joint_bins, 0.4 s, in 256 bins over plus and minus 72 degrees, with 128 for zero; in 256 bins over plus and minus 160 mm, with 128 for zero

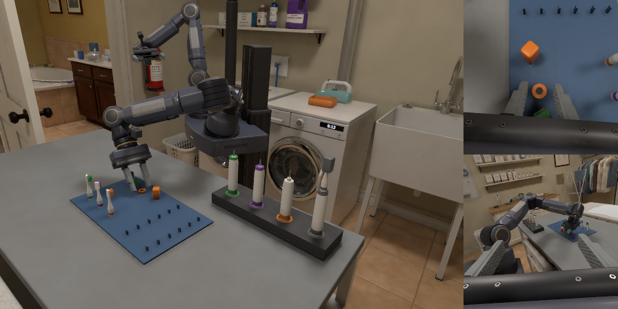R joints 23 2 6 119 59 94 60, 316 -117 334, -5 100 -7, 100 5 -8, 110. L joints 58 58 63 88 81 -98 133, 451 499 29, -19 53 -83, 94 33 0, 38. Torso joints 521. Base. Camera 508 1372 502, -35 -85 -40, -93 36 3

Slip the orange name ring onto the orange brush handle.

128 128 128 128 128 128 128 255 128 128 128 128 128 128 128 88 128 128 128 128
